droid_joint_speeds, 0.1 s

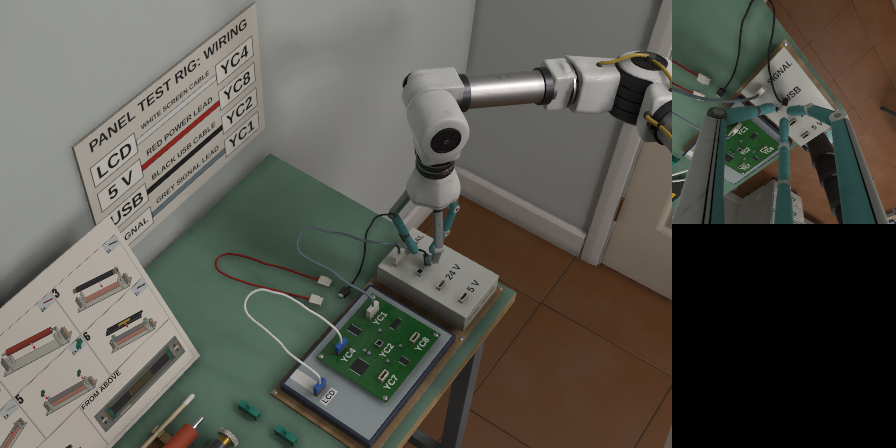R joints 71 53 -69 98 -99 98 34, 503 -223 101, -4 3 -100, -99 -15 3, 17, tips 0 -22 200, 10 6 199, -10 6 200. Torso joints 390. Base. Camera 172 761 1437, 29 -56 -78, -89 -46 0

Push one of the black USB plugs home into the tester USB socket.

[-0.03, 0.06, 0.03, -0.16, 0.17, 0.00, -0.88, 0.90, 0.000, 0.000, 0.000, 0.000, 0.000, 0.000, 0.000, 0.000, 0.000, 0.000, 0.000, 0.000, 0.00]
